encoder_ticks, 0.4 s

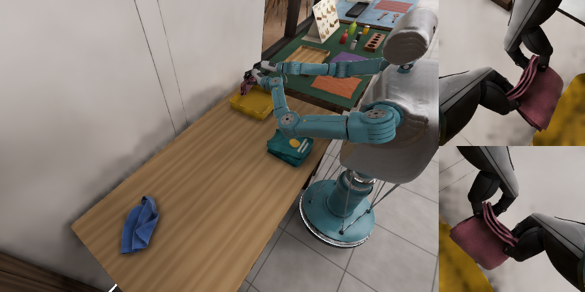R joints 66 20 -57 78 -5 -37 49, 745 -87 987, 71 5 -71, 66 30 69, 8, tips 16 36 123, 21 59 125, 4 59 125. L joints 74 10 -70 70 -12 -44 64, 742 3 985, 71 -4 -70, -67 29 -69, 8, tips 16 -36 123, 20 -59 125, 4 -59 125. Torso joints 268. Base. Camera 126 972 1719, 45 -49 -75, -78 -62 -7
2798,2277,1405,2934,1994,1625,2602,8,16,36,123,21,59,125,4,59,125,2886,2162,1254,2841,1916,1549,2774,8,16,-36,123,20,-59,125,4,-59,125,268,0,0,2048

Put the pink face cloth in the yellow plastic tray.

2748,2233,1440,2842,1876,1714,2648,0,16,42,121,21,54,123,4,56,124,2849,2127,1251,2739,1790,1622,2868,0,17,-45,121,20,-51,123,4,-56,124,268,0,0,2048
